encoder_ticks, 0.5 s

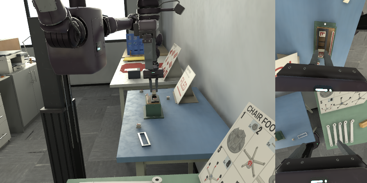R joints -4 136 18 118 -73 45 134, 392 -330 1181, 0 0 -100, 0 -100 0, 110. L joints 96 65 -115 128 -73 -10 69, 345 246 909, 0 0 -100, -99 -13 0, 19. Torso joints 771. Base. Camera 464 -1046 1313, -16 94 -30, 99 14 -6
2001,3595,2253,3387,1215,2555,3573,110,3144,2782,739,3503,1218,1936,2833,19,771,0,0,2048

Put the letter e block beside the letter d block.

2000,3595,2253,3387,1215,2555,3573,110,3139,2782,737,3497,1224,1932,2827,0,771,0,0,2048
